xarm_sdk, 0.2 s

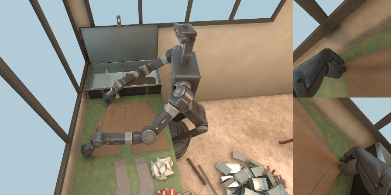R 581 42 841, 1 0 -100, 96 27 1, 0, tips 16 41 123, 20 57 126, 1 53 125, -12 47 122, -28 49 110. L 628 481 844, 1 0 -100, -97 -26 -1, 0, tips 16 -40 123, 20 -55 126, 4 -52 126, -12 -47 122, -28 -49 109. Base. Camera 208 864 1933, 4 -64 -77, -100 -6 0
right.set_servo_cartesian([581.3, 42.4, 840.6, 179.4, 0.0, 105.4])
right.set_gripper_position(0)
right.move_thumb(15.6, 40.7, 122.8)
right.move_index(20.0, 56.7, 126.4)
right.move_middle(1.2, 53.5, 125.5)
right.move_ring(-12.4, 47.2, 122.0)
right.move_little(-27.8, 49.0, 109.5)
left.set_servo_cartesian([627.9, 480.7, 844.0, -179.6, -0.1, -74.8])
left.set_gripper_position(0)
left.move_thumb(16.3, -40.2, 122.9)
left.move_index(20.4, -55.2, 126.0)
left.move_middle(3.9, -51.6, 125.6)
left.move_ring(-12.5, -47.3, 122.0)
left.move_little(-27.8, -49.1, 109.1)
base.move(0.0, 0.0, 0.0)

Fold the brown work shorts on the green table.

right.set_servo_cartesian([575.4, 40.8, 853.4, 178.1, 0.5, 105.4])
right.move_thumb(20.6, 74.6, 103.8)
right.move_index(19.6, 31.7, 115.1)
right.move_middle(5.2, 40.5, 119.5)
right.move_ring(-12.4, 47.1, 122.0)
right.move_little(-27.7, 49.0, 109.5)
left.set_servo_cartesian([620.7, 479.3, 861.3, -178.3, -0.5, -74.8])
left.move_thumb(20.2, -73.5, 104.6)
left.move_index(19.4, -30.2, 115.0)
left.move_middle(4.8, -40.6, 120.0)
left.move_ring(-12.4, -48.0, 121.9)
left.move_little(-27.6, -49.9, 109.1)
base.move(-0.1, -0.1, 0.0)
